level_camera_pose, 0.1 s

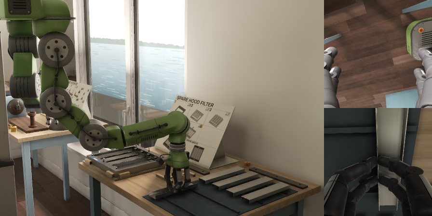R 55 602 1450, 0 100 0, -59 0 80, 0, tips 18 -6 146, 18 7 146, -18 7 146, -18 -6 146. L -571 478 2072, 0 100 0, 31 0 -95, 126, tips 18 74 147, 18 -74 147, -18 -74 147, -18 74 147. Base. Camera 626, 0 20 98, 100 0 0
R514651613500600500441500580000t500500500i500500500m500500500r500500500 L357619768500600500531500405126t500500500i500500500m500500500r500500500 B500500500

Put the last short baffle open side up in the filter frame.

R514650613500600500440500580000t500522486i500468479m500467479r500531479
